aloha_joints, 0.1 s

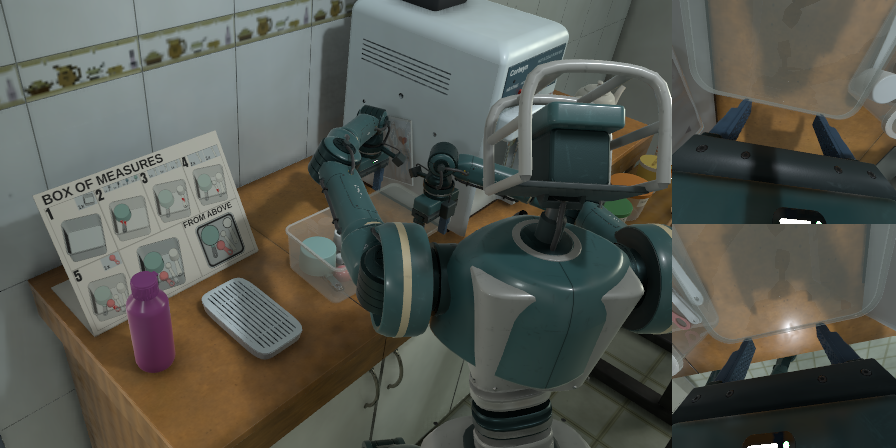R joints 76 4 -76 79 -106 101 31, 464 40 73, -1 -1 -100, 64 -77 0, 86. L joints 97 15 -114 44 -70 79 -114, 633 179 81, 2 0 -100, -64 77 -1, 86. Torso joints 330. Base. Camera -682 409 956, 80 -10 -59, -8 -99 6
[1.696, 0.261, -1.989, 0.769, -1.216, 1.380, -1.991, 0.78, 1.333, 0.073, -1.327, 1.372, -1.844, 1.757, 0.548, 0.78, 0.330, 0.000, 0.000, 0.000]

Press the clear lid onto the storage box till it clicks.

[1.745, 0.256, -1.954, 0.780, -1.173, 1.463, -2.008, 0.78, 1.396, 0.064, -1.279, 1.368, -1.815, 1.782, 0.564, 0.78, 0.330, 0.000, 0.000, 0.000]
